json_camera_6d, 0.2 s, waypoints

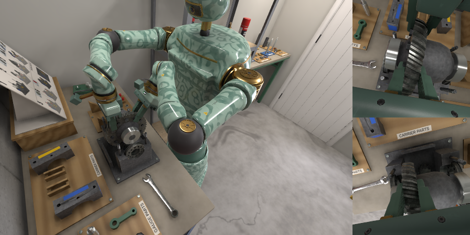R -237 27 612, -11 73 67, -58 -59 56, 23. L -165 -3 656, -58 78 23, -58 -59 56, 23. Base. Camera 1501, 11 -72 -68
{"right": {"position": [-0.237, 0.027, 0.612], "rotation": [-0.806, 0.331, -0.490, -0.582, -0.593, 0.557], "gripper": 0.023}, "left": {"position": [-0.165, -0.003, 0.656], "rotation": [-0.575, -0.186, -0.797, -0.581, -0.593, 0.558], "gripper": 0.023}, "base": [0.000, 0.000, 0.000]}

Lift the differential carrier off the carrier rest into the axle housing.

{"right": {"position": [-0.240, 0.053, 0.638], "rotation": [-0.807, 0.334, -0.487, -0.581, -0.597, 0.553], "gripper": 0.000}, "left": {"position": [-0.165, 0.023, 0.684], "rotation": [-0.573, -0.184, -0.798, -0.584, -0.591, 0.556], "gripper": 0.000}, "base": [0.000, 0.000, 0.000]}
